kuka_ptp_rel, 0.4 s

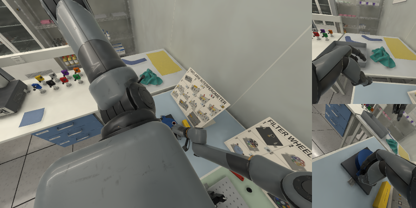R joints 87 -8 -130 76 41 4 49, 307 253 58, -1 0 -100, -29 96 0, 19, tips 17 28 124, 25 65 125, 6 64 125, -13 40 67. L joints 36 127 -123 122 -24 -48 -134, 217 647 224, 61 22 -76, 34 -94 -1, 37, tips 17 -9 124, 27 -83 125, 6 -44 75, -13 -40 66. Torso joints 872. Base. Head 66 53. Camera 81 70 759, 25 55 -80, 91 -41 0

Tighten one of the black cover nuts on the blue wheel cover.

R: PTP_REL {A1 -1.97, A2 1.33, A3 2.03, A4 0.97, A5 -0.57, A6 -3.72, A7 0.27}
R: GRIP(1.5)
R: SET_thumb({thumb_x 0.8, thumb_y 13.4, thumb_z -4.9})
R: SET_index({index_x -0.4, index_y -6.0, index_z -1.9})
R: SET_middle({middle_x 0.0, middle_y -6.9, middle_z -2.8})
R: SET_ring({ring_x 0.0, ring_y 0.0, ring_z -3.1})
L: PTP_REL {A1 0.02, A2 -0.16, A3 -0.05, A4 -0.34, A5 -0.09, A6 0.23, A7 0.22}
L: GRIP(37.6)
